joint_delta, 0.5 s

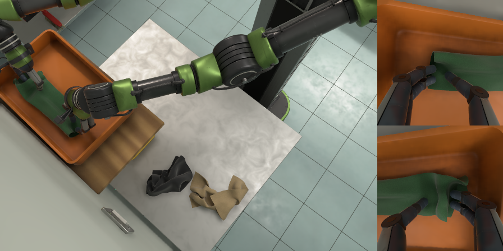R joints 27 57 38 46 -105 66, 731 -445 1186, 21 9 -97, 2 -100 -9, 42, tips 0 -32 145, 12 27 146, -12 27 145. L joints -32 55 39 35 -56 103, 732 -238 1188, 37 -12 -92, -4 -99 11, 16, tips 0 17 146, 12 -16 146, -12 -15 146. Torso joints 842. Base. Camera 729 210 2141, -21 -19 -96, -66 75 0

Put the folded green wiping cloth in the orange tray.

R502503493500502497496t500503499i500499500m500499500 L501500499500500499504t500500500i500500500m500492502 B500500500
